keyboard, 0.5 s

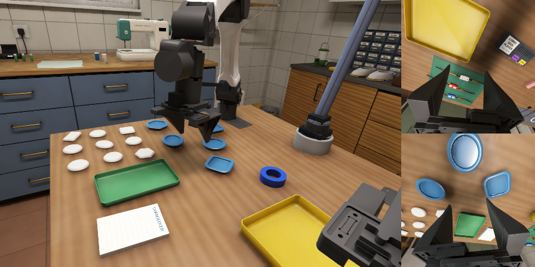R 0 259 530, -5 100 -8, 83 0 -55, 75. L 204 205 141, -1 100 5, 67 5 -74, 75. Camera 326, 2 44 90, 100 -6 0

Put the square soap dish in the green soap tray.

R> d63 f14 s32 q8 j1
